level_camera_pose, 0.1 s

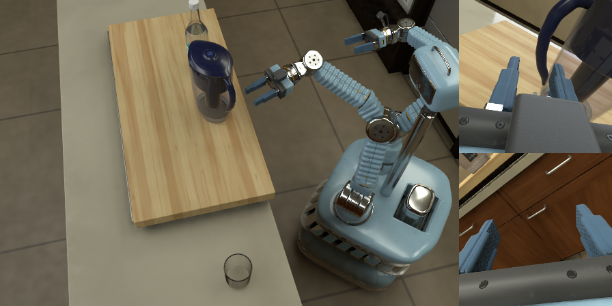R 482 1309 1414, -96 14 -24, -16 40 90, 94. L 64 1109 975, -84 9 -54, -54 -18 82, 40. Camera 2244, -1 83 56, 100 1 0
R621827604404514476484540590094 L516777494416509446446482582040

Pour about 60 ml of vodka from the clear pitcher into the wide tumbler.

L514777496416508446446486583040
